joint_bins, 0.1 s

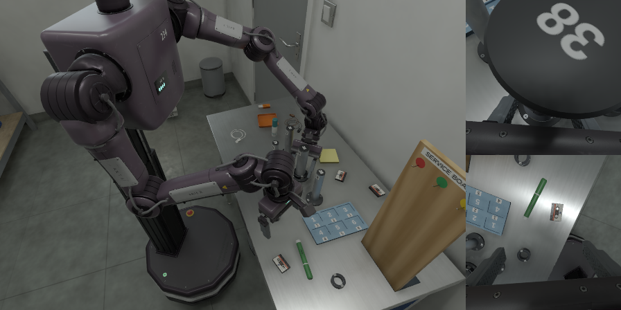R joints 6 3 -10 108 13 -108 32, 480 -184 196, 9 2 -100, -56 -83 -7, 110. L joints 66 23 -117 43 -35 45 -160, 523 145 24, -16 -59 -79, -97 26 0, 65. Torso joints 875. Base. Camera 488 -572 843, -22 66 -71, 97 24 -7

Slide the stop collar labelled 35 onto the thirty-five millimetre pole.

128 128 128 128 128 128 128 255 128 128 128 128 128 128 128 151 128 128 128 128
